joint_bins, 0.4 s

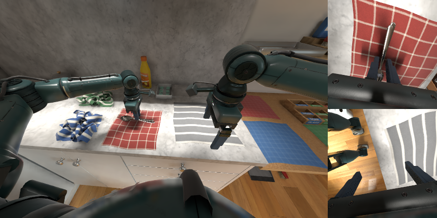R joints 97 33 -82 118 100 -97 -11, 360 -86 1074, 1 1 -100, 99 11 1, 110. L joints 86 49 -92 99 86 -85 -33, 475 236 950, 0 0 -100, -99 -12 -1, 18. Torso joints 427. Base. Head 12 42. Camera 111 17 1362, 73 15 -67, 21 -98 0

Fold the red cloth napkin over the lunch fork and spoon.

128 128 128 127 128 128 128 255 146 136 131 120 142 114 111 42 128 128 128 128 128 128
